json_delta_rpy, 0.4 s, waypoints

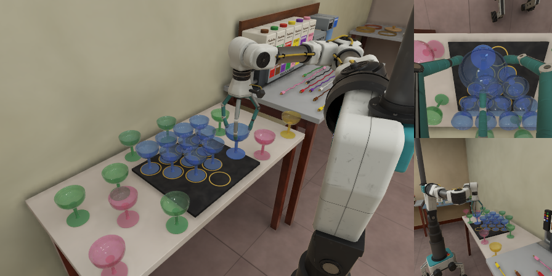R 383 -346 227, 0 0 -100, 71 71 0, 84, tips 0 -48 199, 42 25 199, -42 24 199. Base. Camera 76 495 771, 38 -74 -55, -89 -46 0

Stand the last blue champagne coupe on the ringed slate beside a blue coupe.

{"arm": {"position": {"x": 35.2, "y": 51.8, "z": -69.9}, "rotation": {"roll": 0.3, "pitch": 0.0, "yaw": 0.0}, "grip": 0.39, "thumb": {"thumb_x": 0.0, "thumb_y": 6.3, "thumb_z": -0.8}, "index": {"index_x": -7.0, "index_y": -6.0, "index_z": -1.0}, "middle": {"middle_x": 6.5, "middle_y": -3.8, "middle_z": -0.7}}, "base": {"forward": 0.1, "left": 0.2, "turn_left": 0.0}}
